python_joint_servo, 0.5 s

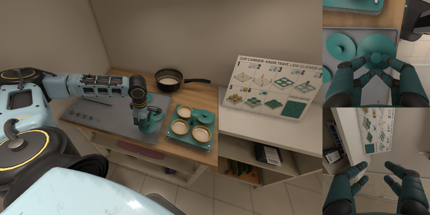R joints -34 29 31 135 49 -31 -7, 472 -375 630, 98 8 -20, 20 2 98, 36, tips 19 -26 131, 19 26 131, -19 26 131, -19 -26 131. L joints 81 79 -96 126 80 -79 63, 369 296 502, 0 0 -100, -97 -26 0, 16, tips 19 16 129, 19 -16 131, -19 -5 131, -19 5 130. Torso joints 713. Base. Head 32 49. Camera 119 41 1010, 56 34 -75, 52 -85 0
right.servo_j([-0.587, 0.502, 0.549, 2.363, 0.851, -0.549, -0.114])
right.gripper.move(0.036)
right.move_thumb(0.019, -0.026, 0.131)
right.move_index(0.019, 0.026, 0.131)
right.move_middle(-0.019, 0.026, 0.131)
right.move_ring(-0.019, -0.026, 0.131)
left.servo_j([1.411, 1.374, -1.671, 2.201, 1.392, -1.386, 1.108])
left.gripper.move(0.016)
left.move_thumb(0.019, 0.016, 0.129)
left.move_index(0.019, -0.016, 0.131)
left.move_middle(-0.019, -0.005, 0.131)
left.move_ring(-0.019, 0.005, 0.130)
torso.move(0.713)
base.move(0.000, 0.000, 0.000)
head.move(0.550, 0.851)

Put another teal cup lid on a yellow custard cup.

left.servo_j([1.464, 1.343, -1.612, 2.223, 1.464, -1.473, 1.110])
left.gripper.move(0.002)
left.move_thumb(0.019, -0.006, 0.118)
left.move_index(0.019, 0.020, 0.108)
left.move_middle(-0.019, 0.030, 0.103)
left.move_ring(-0.019, -0.030, 0.103)
